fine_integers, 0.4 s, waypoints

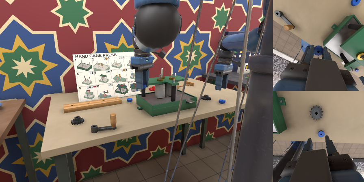R 317 -325 92, 0 1 -100, 23 -97 -1, 46. L 331 129 154, 0 0 -100, 47 -88 0, 31. Base. Camera -300 420 337, 88 -37 -29, -39 -92 -2
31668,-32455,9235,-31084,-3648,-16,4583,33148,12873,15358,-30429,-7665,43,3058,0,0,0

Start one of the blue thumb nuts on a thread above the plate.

30955,-33542,5402,-31124,-4178,98,4583,34009,3028,17869,-30135,-8779,57,2180,13,-17,-1
